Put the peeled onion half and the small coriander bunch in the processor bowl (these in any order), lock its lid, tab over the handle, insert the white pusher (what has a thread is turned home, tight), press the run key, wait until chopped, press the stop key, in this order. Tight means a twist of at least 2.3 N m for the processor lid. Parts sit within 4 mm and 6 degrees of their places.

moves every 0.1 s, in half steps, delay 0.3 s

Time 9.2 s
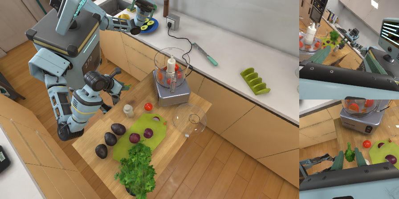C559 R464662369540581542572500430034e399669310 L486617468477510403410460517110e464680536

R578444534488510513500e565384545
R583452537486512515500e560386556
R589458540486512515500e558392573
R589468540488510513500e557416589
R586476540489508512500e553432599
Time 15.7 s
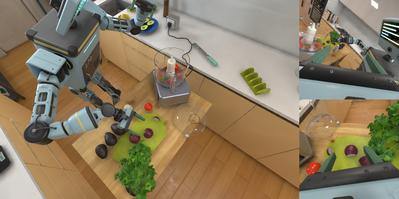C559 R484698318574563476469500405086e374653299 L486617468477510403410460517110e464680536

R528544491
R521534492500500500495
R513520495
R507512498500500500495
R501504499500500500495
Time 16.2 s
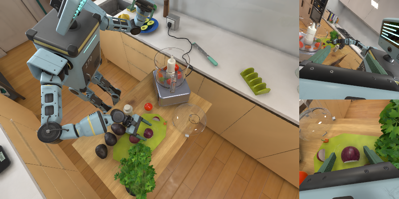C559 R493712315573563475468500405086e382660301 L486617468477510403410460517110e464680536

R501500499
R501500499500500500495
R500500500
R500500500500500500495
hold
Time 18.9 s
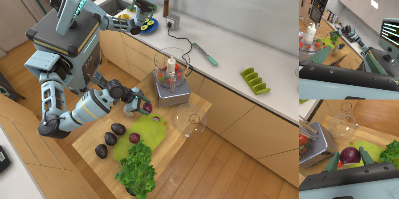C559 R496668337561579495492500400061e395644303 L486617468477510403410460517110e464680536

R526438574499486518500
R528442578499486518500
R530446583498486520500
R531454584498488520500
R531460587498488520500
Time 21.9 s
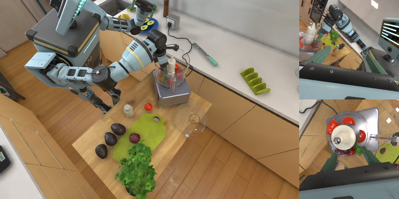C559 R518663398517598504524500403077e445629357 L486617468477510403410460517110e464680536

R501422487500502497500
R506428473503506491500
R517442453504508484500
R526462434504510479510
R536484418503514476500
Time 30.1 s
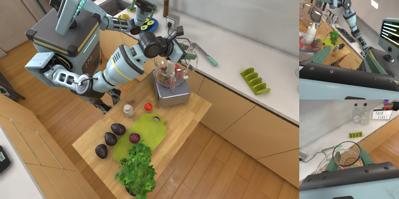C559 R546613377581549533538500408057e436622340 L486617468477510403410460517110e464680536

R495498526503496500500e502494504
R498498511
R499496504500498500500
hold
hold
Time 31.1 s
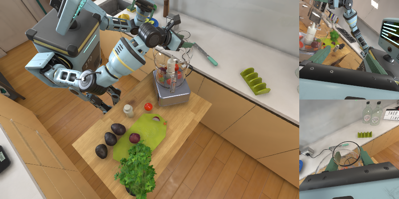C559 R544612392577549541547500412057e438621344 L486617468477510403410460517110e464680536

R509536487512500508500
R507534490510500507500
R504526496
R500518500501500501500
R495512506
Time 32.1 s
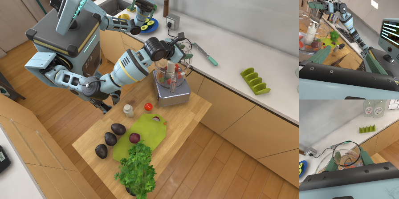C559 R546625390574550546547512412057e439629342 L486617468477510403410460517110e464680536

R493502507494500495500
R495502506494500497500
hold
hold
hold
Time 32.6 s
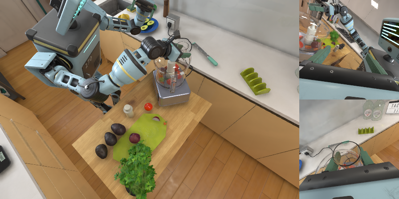C559 R544626392576549542547504412057e437630340 L486617468477510403410460517110e464680536

R496504502500500500500
R496508502499500499500
R497510503
R499506501
R496506499501504501500
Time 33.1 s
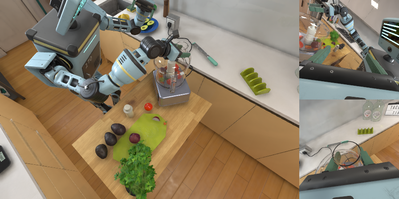C559 R544627393577549541547501412058e437630339 L486617468477510403410460517110e464680536

R494506495501512501500
R491506492501522501500
R487508488501530501500
R485506486500536503500
R483506486502538504500
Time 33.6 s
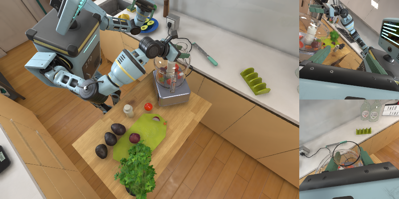C559 R543627392579549537542500409058e437630338 L486617468477510403410460517110e464680536

R481506485502540504500
R480506487502540504500
R478506488500534503500
R476506488501530501500
R474506490500528503500
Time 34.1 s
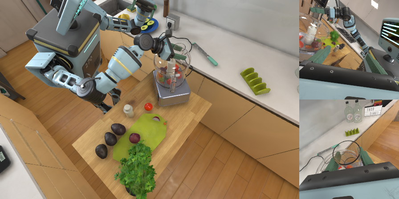C559 R541627389587548512514500401057e435626337 L486617469477510403410460517110e464680536

R473506491500524503500
R474506492500520503500
R477506495502516504500
hold
hold
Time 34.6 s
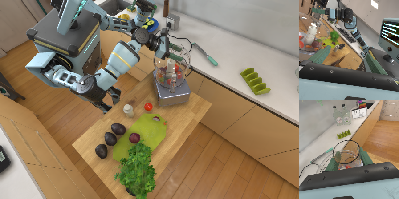C559 R538627387588547496495500400056e436624338 L486617469477510403410460517110e464680536

R490504499500504503524
R496500499501502501500
R500492497501500499500
hold
R506502500
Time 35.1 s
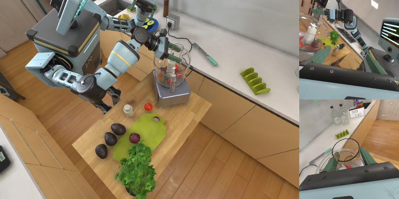C559 R537628386588548493492500400072e436624339 L486617468477510403410460517110e464680536

hold
hold
hold
R489496500
R476490502
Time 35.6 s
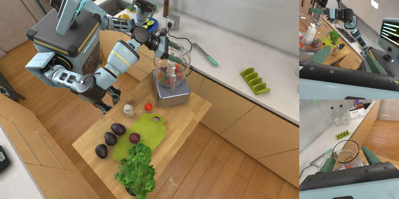C559 R537627386588547493492501400080e436624339 L486617468477510403410460517110e464680536

R455482501e479486475
R436482498499498501484e471484464
R423492491499496501500e465490456
R420506480500494503500
R423526469500490506500
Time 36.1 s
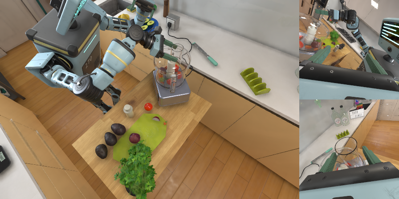C559 R532625387588547493492501400080e434622336 L486617468477510403410460517110e464680536

R428544460500488506500
R429554456500486506500
R431560454499484507500
R431564451499484507500
R431564451500486506500
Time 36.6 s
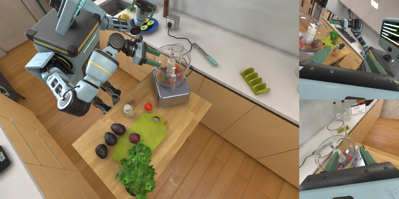C559 R509629379587550500500500400064e421624321 L486617468477510403410460517110e464680536

R431564454500486506500e405530449
R431562454499486507500
R429564456499486507500
R428564457500484506500
R428564457499484504500
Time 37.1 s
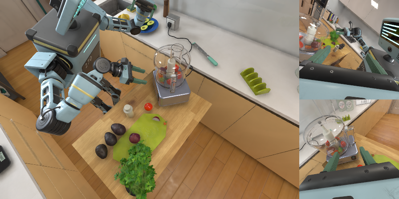C559 R490646367583554512514500401064e399635305 L486617468477510403410460517110e464680536

R428564457497486506500
R429564458497486506500
R431564463497486506500
R435560464499488504500
R442552468499490504500
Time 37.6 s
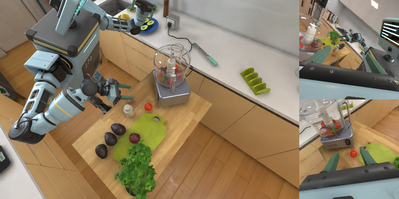C559 R472662356579558521526500404064e369641298 L486617468477510403410460517110e464680536

R452542475499492504500
R464532480499492504500
R477522487
R486514492
hold
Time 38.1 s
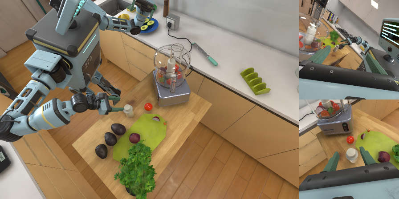C559 R455677347573561529537500407064e345641301 L485617468477510403410460517110e464680536

R499502499
hold
hold
R500500500500498500500
hold
hold
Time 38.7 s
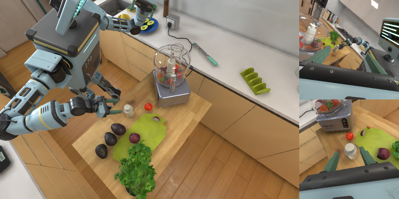C559 R452680345572562530538500408064e340640302 L486617468477510403410460517110e464680536

R506506503
R513514507
R524524512
R533532515
R537538516
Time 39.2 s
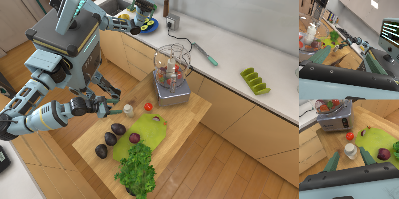C559 R453681345572562531539500408064e341640302 L485617468477510403410460517110e464680536

R534538513499500501500
R526532510
R517524508500500500481
R510516504
R506508503
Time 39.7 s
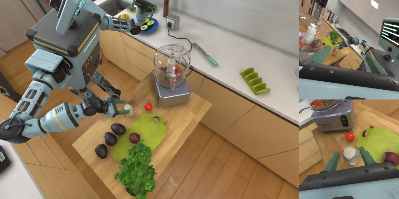C559 R462690349572563530539500408064e353643299 L486617468477510403410460517110e464680536

hold
hold
R500500500500500500460
R500500500500500500460
R500500500500500500490
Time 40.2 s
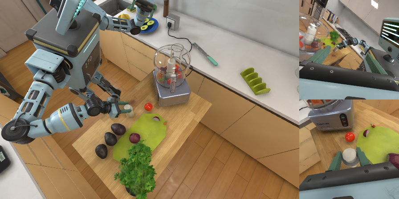C559 R464693350572562531539500408045e357645298 L486617468477510403410460517110e464680536

R500500500500500500490
R500500500500500500490
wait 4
R500488500
R500470500
R504444501500502500500
R510422504
R522408512500504500500
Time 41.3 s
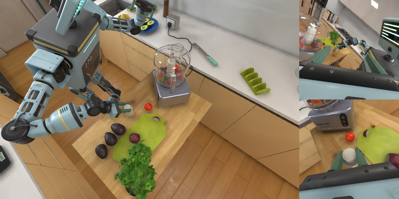C559 R464693350572563531539500408037e357645298 L486617468477510403410460517110e464680536

R533404517501506501500
R545406523500506500500e566480496
R552408527500506500500e579476500
R556406528500508500500e588474506
R555410529500510500500e588470511
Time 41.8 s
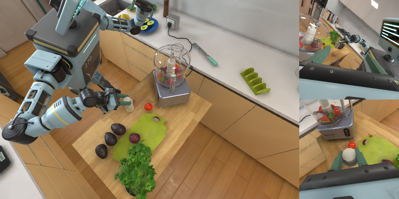C559 R467674352572563529537500407037e362643298 L485617468477510403410460517110e464680536

R555408527500510497500
R555408527500508497500
R553408528500508500500
R553408528500508500500
R553410528500508500500e569446540
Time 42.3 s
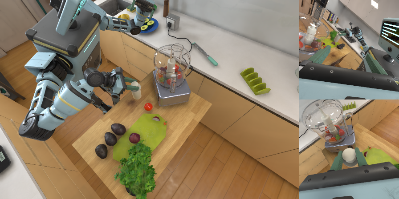C559 R481649359574563523530500405037e385635300 L486617468477510403410460517110e464680536

R553408528500508500500
R552408527499508499500
R552408527500508497500
R553408528500508497500
R553408528500508500500
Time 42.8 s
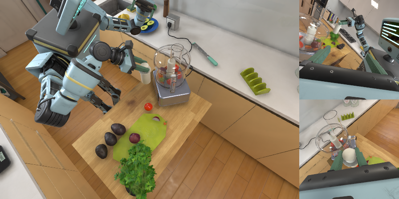C559 R498621367575563518522501403037e405621311 L486617468477510403410460517110e464680536

R553410528500508500500
R553414528499508499500
R558428529500508497500
R559442531500506497500
R563462532
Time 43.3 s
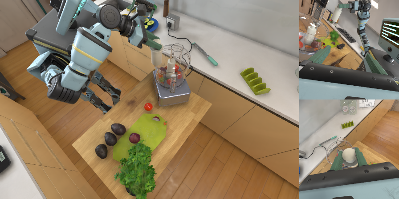C559 R512597374576563512515501401037e420606329 L486617468477510403410460517110e464680536

R566478535499502499500
R560498532
R550510525
R532520513
R514526505
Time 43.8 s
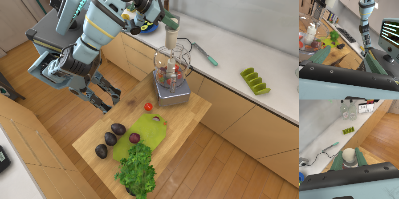C559 R528583383577563509511500401037e430596354 L486617468477510403410460517110e464680536

R506526500
R501526499
R500522500
R500520500
R500516500
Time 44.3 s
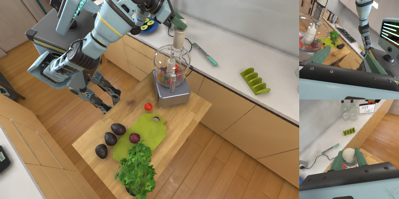C559 R536588387578563508511500401037e434598361 L486617468477510403410460517110e464680536

R501516499
hold
hold
hold
R501506499
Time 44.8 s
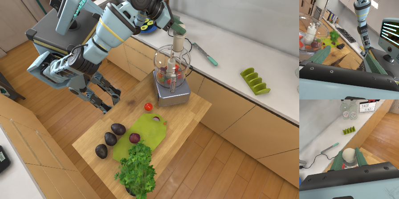C559 R536593387577563509511500401037e434601356 L486617468477510403410460517110e464680536

R501516499
R501534499
R501546499
R503554497
R503558497
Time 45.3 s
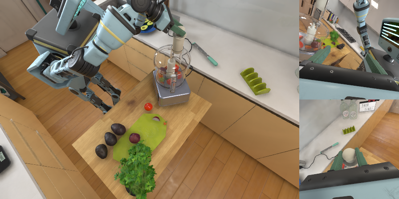C559 R535596387577563508511500401037e434602355 L485617468477510403410460517110e464680536

R503552497
R503540497e498512479
R504526498
R503516497
hold
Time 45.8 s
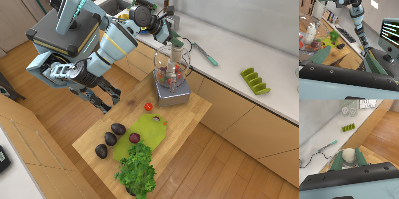C559 R535609387577563509511500401037e434609346 L485617468477510403410460517110e464680536

hold
R503504497500500500523
R503502497
hold
hold
